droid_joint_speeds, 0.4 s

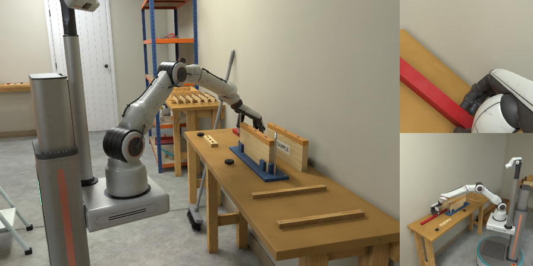R joints -24 44 68 -43 46 40, 807 276 26, 1 0 -100, 99 -15 1, 38, tips 21 36 177, 30 93 178, 6 97 178, -18 95 173, -39 101 155. Torso joints 383. Base. Camera -255 -1187 511, 45 86 -25, 88 -47 -2

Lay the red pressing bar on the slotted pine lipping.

[0.00, 0.00, 0.00, 0.00, 0.00, 0.00, 0.79, -0.001, 0.011, 0.000, 0.000, 0.010, -0.002, 0.000, -0.012, 0.000, 0.000, -0.016, 0.000, 0.000, -0.017, 0.000, 0.000, 0.000, 0.000, 0.000]
